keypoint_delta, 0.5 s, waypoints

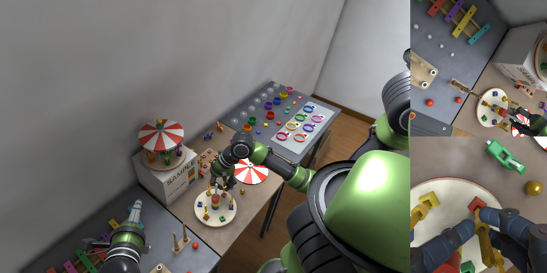R 72 848 592, 9 100 2, 99 -9 14, 3, tips 0 -11 145, 12 9 147, -12 9 147. L -175 597 276, -20 81 55, 16 -52 84, 126, tips 0 75 145, 12 -74 147, -12 -74 147. Base. Camera 934, 0 70 72, 100 0 0

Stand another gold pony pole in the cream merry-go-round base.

R501520500504500500496501498t500508496i500492497m500493498 L500500500 B500500500
